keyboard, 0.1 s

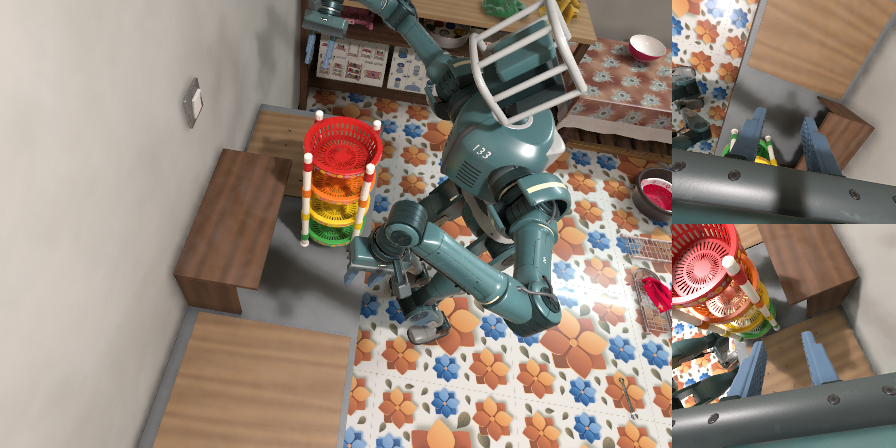R 8 776 1046, -19 80 -57, -95 -1 31, 40. L 112 802 404, -24 97 -1, -97 -24 -3, 40. Base. Camera 1219, 7 83 55, 100 -8 0

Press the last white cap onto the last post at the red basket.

-
